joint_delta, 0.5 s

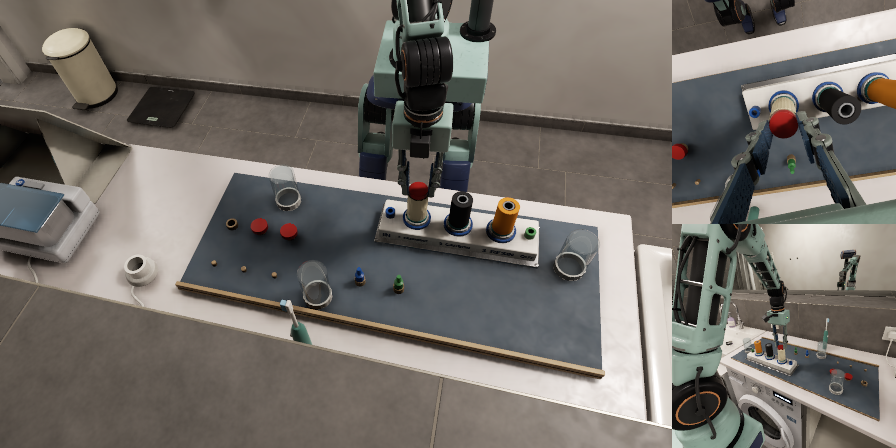R joints 23 18 34 110 -12 55 16, 463 44 167, 1 0 -100, -2 100 0, 36. Torso joints 419. Base. Camera 1085 81 914, -55 -19 -81, -20 97 -9

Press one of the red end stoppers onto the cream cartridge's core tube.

R493514495504491485508490 B500500500
